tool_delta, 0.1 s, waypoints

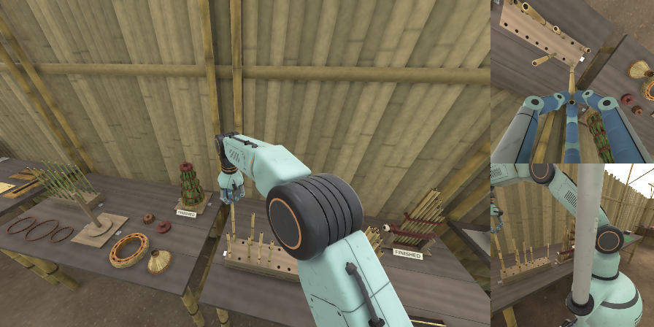R -55 492 472, 0 100 0, -98 0 19, 6, tips 0 -12 146, 10 6 146, -9 5 146. Base. Head 11 34. Camera 854, 0 56 83, 100 0 0

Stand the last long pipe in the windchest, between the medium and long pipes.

R506489451500501498501t500517489i478487483m523488483 B500500500
